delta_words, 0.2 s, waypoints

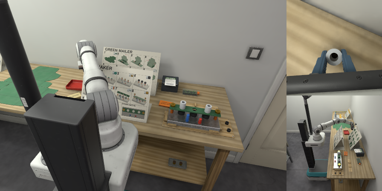R -435 699 1316, -13 91 40, 95 -1 31, 30. Base. Camera 734, 2 57 82, 100 -3 0

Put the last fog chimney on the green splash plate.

R right 2 up 18 near 3 close 30 B500500500
